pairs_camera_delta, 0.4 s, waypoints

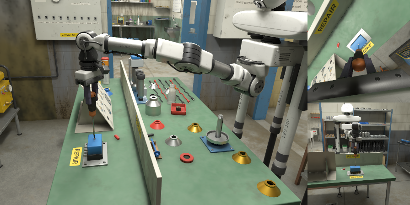R -241 -12 922, -3 92 38, -39 34 -85, 31. Base. Camera 608, 3 -92 -38

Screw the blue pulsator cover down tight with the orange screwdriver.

position x=+0 y=+6 z=+2 grip=-10 | base forward=+0 left=+0 turn_left=+0.0
